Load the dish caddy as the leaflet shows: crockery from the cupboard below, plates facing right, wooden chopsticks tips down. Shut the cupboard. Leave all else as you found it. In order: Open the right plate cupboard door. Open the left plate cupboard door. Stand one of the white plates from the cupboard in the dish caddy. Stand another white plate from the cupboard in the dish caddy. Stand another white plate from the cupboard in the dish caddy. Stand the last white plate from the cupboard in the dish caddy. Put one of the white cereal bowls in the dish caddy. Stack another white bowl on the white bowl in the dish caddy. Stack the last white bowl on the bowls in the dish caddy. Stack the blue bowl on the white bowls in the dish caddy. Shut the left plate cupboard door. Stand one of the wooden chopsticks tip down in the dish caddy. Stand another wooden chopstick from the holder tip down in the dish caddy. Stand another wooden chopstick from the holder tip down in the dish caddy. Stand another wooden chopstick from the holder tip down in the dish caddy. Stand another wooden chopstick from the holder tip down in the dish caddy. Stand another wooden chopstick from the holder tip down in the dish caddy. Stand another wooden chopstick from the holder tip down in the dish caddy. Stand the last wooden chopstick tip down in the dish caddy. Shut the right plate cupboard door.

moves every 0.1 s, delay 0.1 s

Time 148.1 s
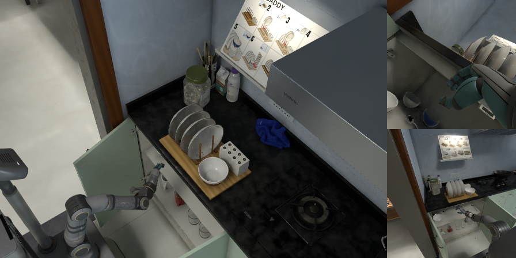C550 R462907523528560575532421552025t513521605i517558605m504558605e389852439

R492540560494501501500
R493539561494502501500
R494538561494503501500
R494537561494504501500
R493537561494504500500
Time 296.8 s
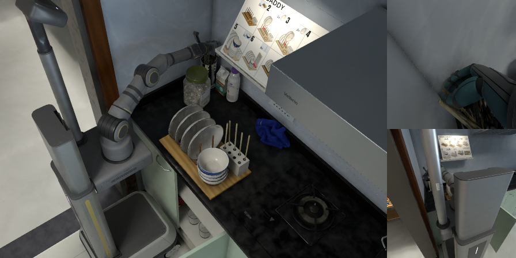C550 R525821662488544589599515506012t512527604i520552605m506552605e454785559

Rt500502500i500499500m500497500
Rt500504500i500496500m500495500
Rt500504500m500495500
Rt500504500i500496500m500495500
Rt500504500i499496500m500494500
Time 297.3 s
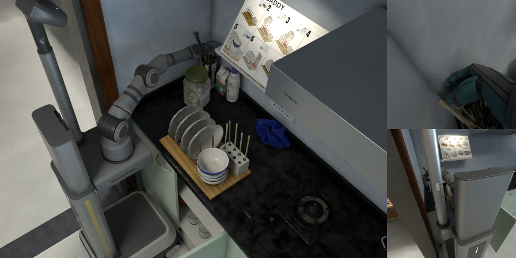C550 R525821662488544589599515506005t512530604i521548605m506547605e454785559

Rt500501500i499496500m500499499
Rt500499500i500496500m499500499
Rt500503499i500499500m499497499
R500497499t501505499
R500487499502501499500
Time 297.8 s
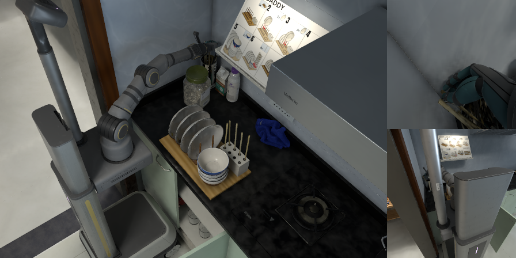C550 R525821662488544589599515506000t512531604i520544605m505544605e454785559

R499473500503503498500m500498499
R498457500506505497500
R497446500507506496500
R496439499509507496500
R495435497509507495500m500499500
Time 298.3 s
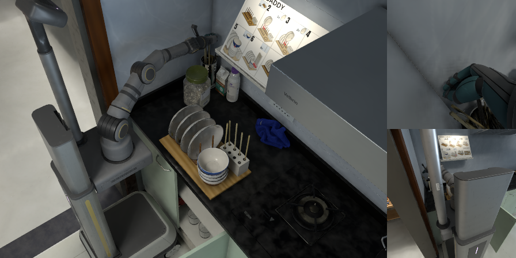C550 R525810663493540591599511503000t513534604i520545605m505542605e451780559

R494434494510507495500
R493435489509507495500
R490439481509507496500
R487443474508506497500
R482448466508506497500
